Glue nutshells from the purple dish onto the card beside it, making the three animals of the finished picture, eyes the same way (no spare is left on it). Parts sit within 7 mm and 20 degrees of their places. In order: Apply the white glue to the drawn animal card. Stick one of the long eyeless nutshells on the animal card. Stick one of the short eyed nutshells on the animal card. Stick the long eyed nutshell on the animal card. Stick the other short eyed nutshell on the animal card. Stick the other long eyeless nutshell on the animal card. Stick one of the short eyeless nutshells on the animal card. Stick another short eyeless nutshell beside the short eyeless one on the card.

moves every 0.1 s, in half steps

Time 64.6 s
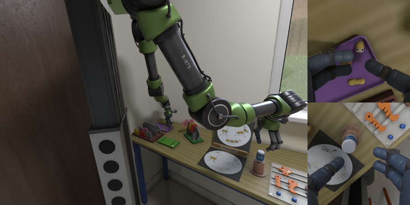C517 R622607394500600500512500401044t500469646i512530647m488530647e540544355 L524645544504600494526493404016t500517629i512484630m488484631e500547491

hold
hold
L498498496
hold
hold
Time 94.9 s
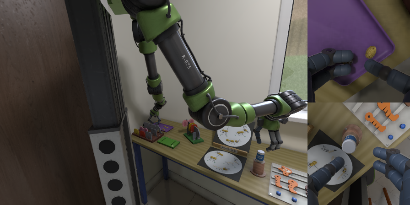C517 R622607394500600500512500401044t500469646i512530647m488530647e540544355 L489648565494600499400494504016t500516629i512484630m488483631e498546493

L529486520499594486500
L523490518500572494500
hold
L506498504
L502498500502506500500
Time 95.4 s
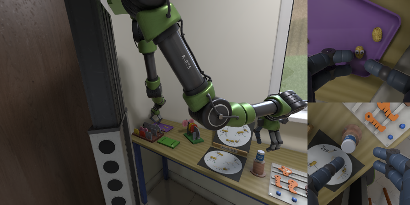C517 R622607394500600500512500401044t500469646i512530647m488530647e540544355 L493646568500600499411500545015t500516629i512484630m488484631e497549486

hold
L498498498
L498500498
L498510498500496500500
L498518500500492500500
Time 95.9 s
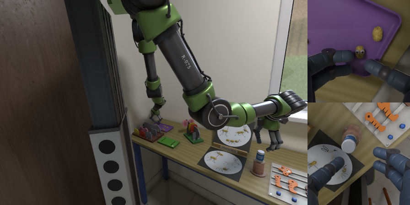C517 R622607393500600500512500401044t500469646i512530647m488530647e540544355 L493647568500600500411500545015t500516629i512484630m488484631e497549486

L498524500500492500500
L498522500
L498518498
L498512498
hold
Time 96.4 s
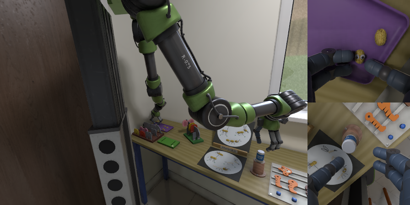C517 R622607394500600500512500401044t500469646i512530647m488530647e540544355 L493651569500600500409500542015t500516629i512484630m488484631e497548490

hold
hold
hold
Lt500496501i500504501m500504500
Lm500505500
Lt500495500i500505500m500505500
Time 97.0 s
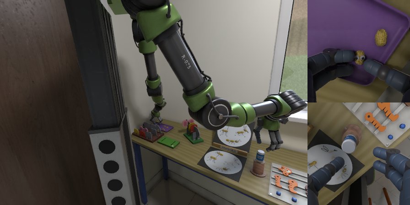C517 R622607394500600500512500401044t500469646i512530647m488530647e540544355 L493651569500600500409500542011t500514630i512487631m488486631e497547490

Lt500495500i500505500m500505500
Lt500495500i500506500m500505500
Lt500500499i500500499m500505500
Lt500501499i500500499m500505500
Lt500497498i500503498m500500499
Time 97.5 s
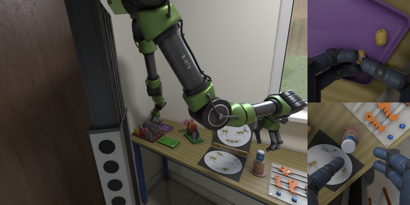C517 R622607394500600500512500401044t500469646i512530647m488530647e540544355 L493651569500600500409500542003t500512630i512489631m488493631e497547490

Lt500495499i500504499m500500499
Lt500496499
hold
hold
hold
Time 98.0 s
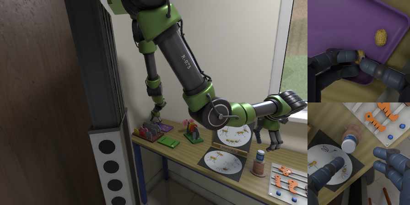C517 R622607394500600500512500401044t500469646i512530647m488530647e540544355 L493651569500600500409500542002t500510630i512489631m488493630e497547490

L498492498
L498486498
L498476498
L500470498
L500474498
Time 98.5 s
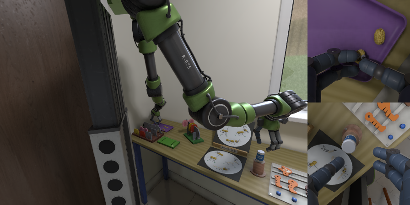C517 R622607394500600500512500401044t500469646i512530647m488530647e540544355 L493649569500600500409500542000t500509629i512490631m488493630e497548488

hold
L498492498
hold
hold
hold
L509478485
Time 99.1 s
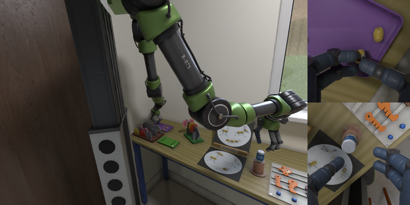C517 R622607394500600500512500401044t500469646i512530647m488530647e540544355 L493647569500600500409500542000t500509629i512490631m488493630e497549486

L520456469500504500500
L540424445500512500500
L554396424500522500500
L567374408500538498500
L573364397500552498500i500503498
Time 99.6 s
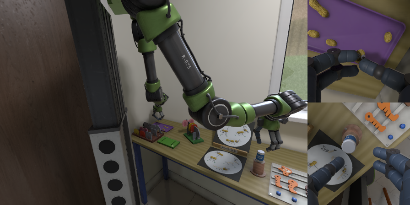C517 R622607394500600500512500401044t500469646i512530647m488530647e540544355 L501634559500600500413499550000t500509629i512490631m488493630e495553470

R498498498 L578366389500560498500t500498499
L585374382500566500500i500504498m500501499
L591390372500568500500t500497499
L600406365498570500500i500503499
L604428355498570500500
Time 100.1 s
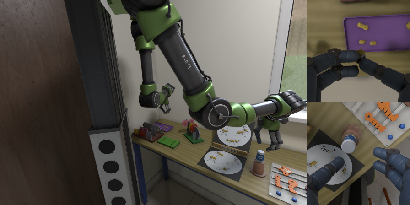C517 R622607393500600500512500401044t500469646i512530647m488530647e540544355 L517611537500600501440499580000t500509630i512491630m488494629e487554446

L609448351498570500500
L611468345498568498500
L613482346498568498500
L613492344498568498500
L613498344498570498500
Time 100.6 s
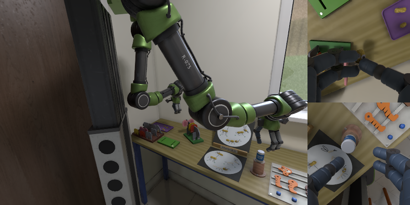C517 R622607393500600500512500401044t500469646i512530647m488530647e540544355 L538604509499600501481499598000t500509630i512491631m488494629e472551440

L613500344498570498500
L613502344498570498500
L615502344498568500500
L615502342498568500500
L615506342496568500500
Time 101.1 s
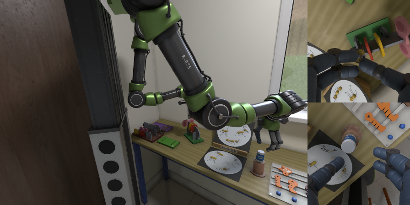C517 R622607393500600500512500401044t500469646i512530647m488530647e540544355 L560604481499600502525499597000t500509630i512491631m488494629e470552452

L615514342496570500500
L613528344496570498500
L611544347498570498500
L607564353498568498500
L602584359498568498500
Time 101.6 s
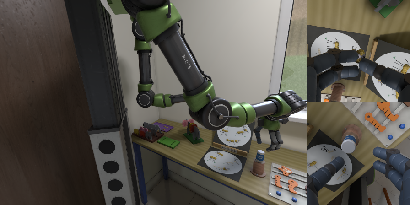C517 R622607393500600500512500401044t500469646i512530647m488530647e540544355 L581610452500600501564499576000t500509630i512491631m488494629e485554457

L595604368498568500500
L591620378498568498500
L584632388498562498500
L578636393498554498500
L567630406498540498500
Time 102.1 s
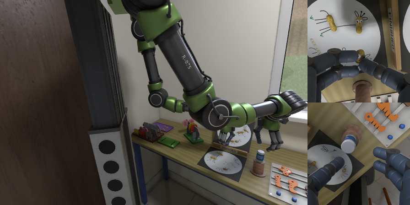C517 R622607393500600500512500401044t500469646i512530647m488530647e540544355 L598632430500600501590500544000t500509630i512491631m488494629e504553451

L556616422498526498500
L536592446
L520566467
L507538484498502500500
hold
